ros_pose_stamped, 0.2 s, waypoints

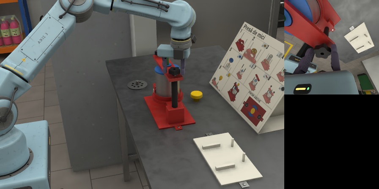R 660 143 207, 0 0 -100, 86 -50 0, 50. Base. Camera 309 -951 736, 17 87 -47, 97 -22 -5
pose: {position: {x: 0.6598, y: 0.1434, z: 0.2067}, orientation: {x: 0.867, y: 0.498, z: -0.001, w: 0.000}}
gripper: {position: 0.0504}
base: {forward: 0.0000, left: 0.0000, turn_left: 0.000}

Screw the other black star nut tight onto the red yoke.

pose: {position: {x: 0.6626, y: 0.1537, z: 0.2075}, orientation: {x: 0.720, y: 0.694, z: 0.000, w: 0.001}}
